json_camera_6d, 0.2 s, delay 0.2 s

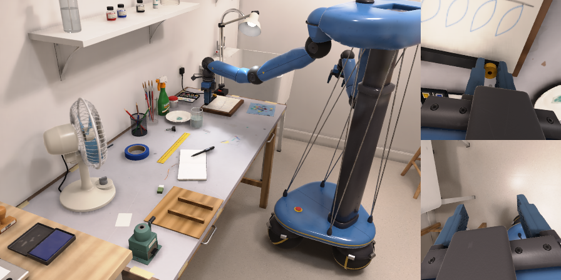R 807 -371 2355, -4 58 82, 94 31 -18, 80. L -16 -237 2175, -2 88 48, -38 44 -81, 21. Base. Camera 1660, 2 -87 -48
{"right": {"position": [0.807, -0.371, 2.355], "rotation": [0.352, -0.756, 0.552, 0.935, 0.307, -0.175], "gripper": 0.080}, "left": {"position": [-0.016, -0.237, 2.175], "rotation": [0.924, 0.202, -0.324, -0.381, 0.440, -0.813], "gripper": 0.021}, "base": [0.000, 0.000, 0.000]}

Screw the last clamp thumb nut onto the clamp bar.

{"right": {"position": [0.807, -0.371, 2.356], "rotation": [0.352, -0.756, 0.552, 0.935, 0.307, -0.175], "gripper": 0.080}, "left": {"position": [-0.016, -0.237, 2.176], "rotation": [0.926, 0.199, -0.321, -0.377, 0.440, -0.815], "gripper": 0.036}, "base": [0.000, 0.000, 0.000]}
